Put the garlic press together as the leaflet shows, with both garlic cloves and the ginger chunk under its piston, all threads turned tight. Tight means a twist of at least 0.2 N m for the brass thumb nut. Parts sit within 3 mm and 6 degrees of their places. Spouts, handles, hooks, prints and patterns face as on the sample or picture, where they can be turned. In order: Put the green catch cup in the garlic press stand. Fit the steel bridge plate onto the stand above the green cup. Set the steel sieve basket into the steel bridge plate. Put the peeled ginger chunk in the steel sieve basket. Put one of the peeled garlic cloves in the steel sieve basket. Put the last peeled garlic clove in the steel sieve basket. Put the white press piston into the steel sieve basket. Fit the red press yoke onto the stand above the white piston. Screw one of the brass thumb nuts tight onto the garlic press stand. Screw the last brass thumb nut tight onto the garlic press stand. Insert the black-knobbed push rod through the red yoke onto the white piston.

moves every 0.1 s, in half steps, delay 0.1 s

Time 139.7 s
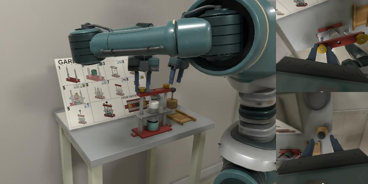C518 R549586546487599505573506568052e628515550 L507573471501600501600499497029e469522405

L502500499498614501500
L502500499500614500500
L502500499500614500500
L502500499501614502500
L502500499501614502500
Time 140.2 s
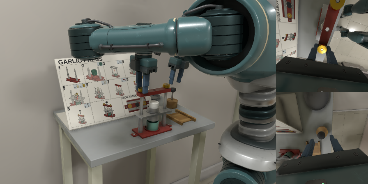C518 R549586547487599504573506568052e628515550 L507573471501600500549500413029e469519405

L502500499500614500500
L502500499500614500500
L502500499500614500500
L502500499500614500500
L502500499500614500500
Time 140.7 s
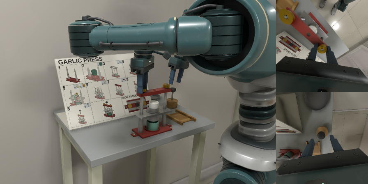C518 R549586547487599504573506568052e628515550 L507573471501600500450500413029e469517406

L502500499500614500500
L502500499500614500500
L502500499500614500500
L502500499500612500500
L502500499500578500500
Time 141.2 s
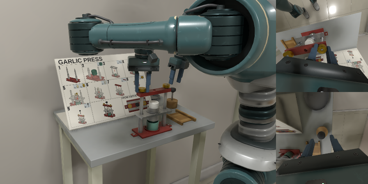C518 R549586547487599504573506568052e628515550 L507573471500600500400500497029e469516406

L502500499500534500500
hold
hold
L502500499500500500510
hold
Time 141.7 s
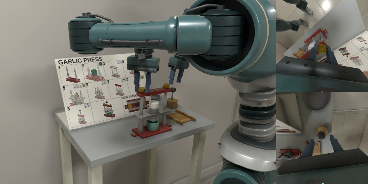C518 R549586547487599504573506568052e628515550 L507573471500600500405500532029e469516406

L500500500
hold
L498500501500496500500
L500500500500462500500
L500500500500420500500
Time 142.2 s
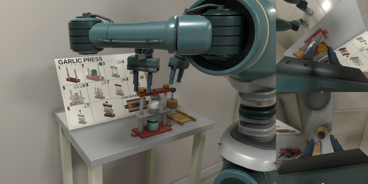C518 R549586546487599504573506568052e628515550 L507573471500600500404500529039e469516406

L500500500500396500500e501496502
L500500500500390500500
L500500500501388502500
L500500500500388500500
L500500500500388500500
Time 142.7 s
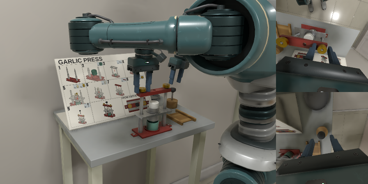C518 R549586546487599504573506568052e628515550 L507573471500600500415500448039e469516406

L500500500500388500500
L500500500500388500500
L500500500500388500500
L500500500501388502500
L500500500501390502500
